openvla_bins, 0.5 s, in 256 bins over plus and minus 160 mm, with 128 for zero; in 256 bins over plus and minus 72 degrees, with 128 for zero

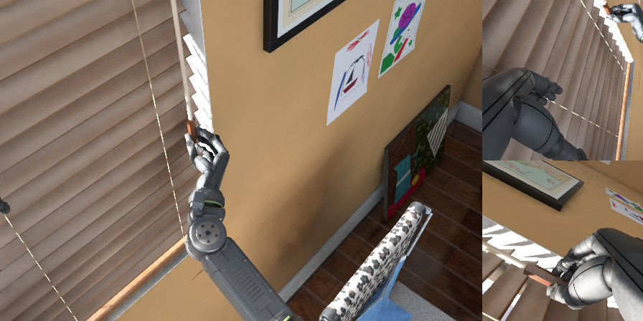R -89 -47 926, -59 -76 26, 78 -48 40, 9, tips 13 29 104, 17 50 107, 3 51 105, -10 49 103, -24 45 92. L -308 98 591, 3 66 75, 3 75 -66, 81, tips 13 10 103, 18 -89 104, 3 -90 105, -11 -90 102, -24 -88 86. Camera 1991, -3 -66 -75

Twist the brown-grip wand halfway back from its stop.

129 127 129 127 104 100 0 128 128 128 128 128 128 128 128 128 128 127 127 128 128 128 128 128 128 128 128 128 255 128 128 128 128 128 128 128 128 128 128 128 128 128 128 128
